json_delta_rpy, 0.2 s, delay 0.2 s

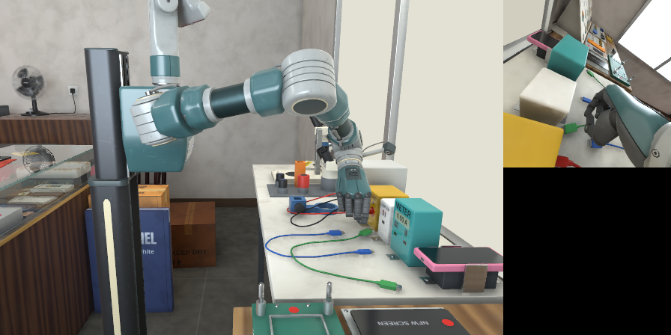R 530 -188 39, 8 -11 -99, -20 -98 9, 0, tips 12 45 106, 19 50 108, 6 44 65, -10 42 58, -22 41 53. Base. Camera 231 -970 358, 5 97 -22, 100 -5 1

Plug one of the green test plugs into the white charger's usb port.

{"arm": {"position": {"x": 0.0, "y": -0.2, "z": -0.4}, "thumb": {"thumb_x": -0.1, "thumb_y": -6.5, "thumb_z": 2.6}, "index": {"index_x": -0.6, "index_y": 5.8, "index_z": 3.0}, "middle": {"middle_x": 0.1, "middle_y": 0.0, "middle_z": 2.1}, "ring": {"ring_x": 0.1, "ring_y": -1.0, "ring_z": 2.4}, "little": {"little_x": -0.2, "little_y": -0.5, "little_z": 1.2}}, "base": {"forward": -0.4, "left": 0.1, "turn_left": 0.0}}
